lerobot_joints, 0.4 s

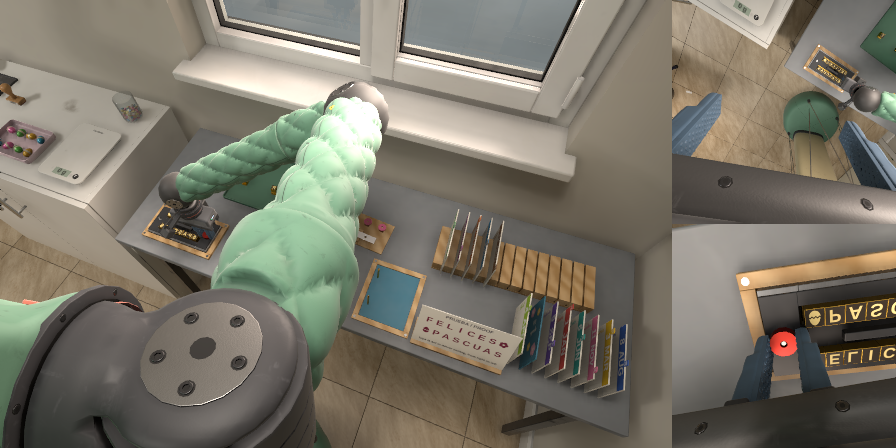R joints 71 11 -118 93 65 -61 -74, 593 113 798, 0 -1 -100, 22 97 -1, 22. L joints 114 69 -100 112 102 -98 44, 678 425 1416, 0 0 -100, 0 -100 0, 110. Torso joints 914. Base. Camera 46 -337 1783, 51 7 -85, 7 -100 -4
{"right_j1.pos": 70.7, "right_j2.pos": 11.5, "right_j3.pos": -118.5, "right_j4.pos": 93.1, "right_j5.pos": 65.4, "right_j6.pos": -61.0, "right_j7.pos": -73.9, "right_grip.pos": 20, "left_j1.pos": 114.4, "left_j2.pos": 68.8, "left_j3.pos": -100.3, "left_j4.pos": 112.4, "left_j5.pos": 102.5, "left_j6.pos": -98.0, "left_j7.pos": 43.6, "left_grip.pos": 100, "t1.pos": 914.0, "forward.pos": 0.0, "left.pos": 0.0, "turn_left.pos": 0.0}

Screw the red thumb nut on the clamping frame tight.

{"right_j1.pos": 64.9, "right_j2.pos": 13.9, "right_j3.pos": -111.0, "right_j4.pos": 92.9, "right_j5.pos": 61.2, "right_j6.pos": -66.6, "right_j7.pos": -26.3, "right_grip.pos": 0, "left_j1.pos": 114.3, "left_j2.pos": 68.9, "left_j3.pos": -100.3, "left_j4.pos": 112.4, "left_j5.pos": 102.4, "left_j6.pos": -98.0, "left_j7.pos": 43.6, "left_grip.pos": 100, "t1.pos": 914.7, "forward.pos": 0.0, "left.pos": 0.0, "turn_left.pos": 0.0}
